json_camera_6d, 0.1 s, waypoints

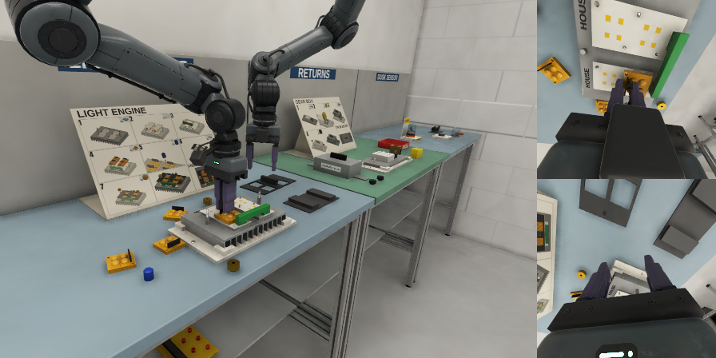R -19 -41 943, -5 95 32, 99 8 -8, 61. L -102 61 742, -5 95 32, 75 25 -62, 14. Base. Camera 381, 5 -95 -32
{"right": {"position": [-0.019, -0.041, 0.943], "rotation": [0.098, -0.314, 0.944, 0.994, 0.077, -0.077], "gripper": 0.061}, "left": {"position": [-0.102, 0.061, 0.742], "rotation": [0.665, -0.207, 0.718, 0.745, 0.248, -0.619], "gripper": 0.014}, "base": [0.000, 0.000, 0.000]}

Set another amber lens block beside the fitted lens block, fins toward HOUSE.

{"right": {"position": [-0.020, -0.041, 0.943], "rotation": [0.098, -0.314, 0.944, 0.994, 0.077, -0.077], "gripper": 0.061}, "left": {"position": [-0.114, 0.044, 0.725], "rotation": [0.673, -0.208, 0.710, 0.738, 0.252, -0.626], "gripper": 0.054}, "base": [0.000, 0.000, 0.000]}
